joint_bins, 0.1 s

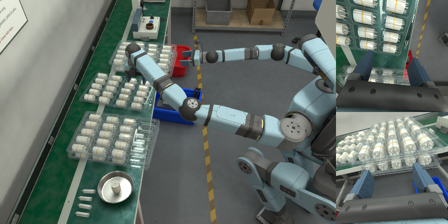R joints 82 1 -86 58 -160 18 -118, 835 156 74, 75 64 -17, 65 -76 0, 82. L joints 101 40 -86 41 87 -105 -53, 767 547 167, 0 0 -100, -82 -58 1, 74. Torso joints 8. Camera -209 1147 1119, 53 -44 -73, -65 -76 -1

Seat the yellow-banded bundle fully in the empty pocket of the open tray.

131 122 122 117 132 122 130 222 128 128 128 128 128 128 128 200 127
